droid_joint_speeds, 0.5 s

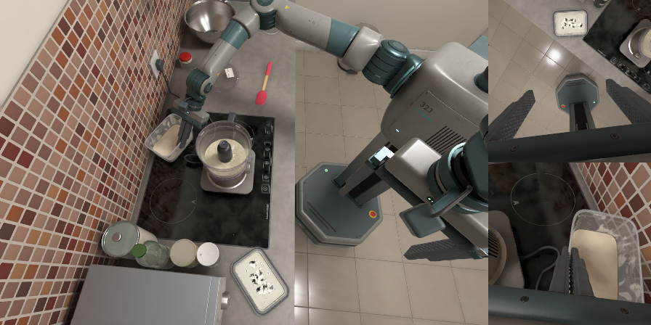R joints 107 74 -123 89 -86 36 -6, 690 -575 95, 58 12 -81, 31 -95 7, 3. L joints 146 5 -124 65 -30 96 -134, 576 19 530, 0 0 -100, 0 -100 0, 128. Torso joints 767. Camera 814 -61 946, -28 -32 -91, -77 64 2

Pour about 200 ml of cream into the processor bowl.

[0.20, 0.13, 0.28, -0.09, 0.52, 0.61, -0.93, 1.00, -0.01, 0.00, 0.00, -0.01, 0.00, 0.00, -0.01, 0.00, 0.000]
